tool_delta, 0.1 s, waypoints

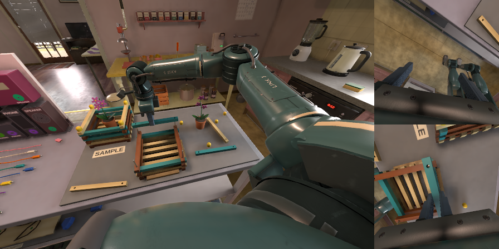R -155 361 408, 0 100 0, -23 0 97, 15. L -445 323 -41, 0 100 -1, 86 0 52, 110. Base. Head -31 43. Camera 513, 0 68 73, 100 0 0

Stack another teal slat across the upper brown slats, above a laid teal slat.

R500500504500500501485 L499500500500501499500 B499499500 E499500
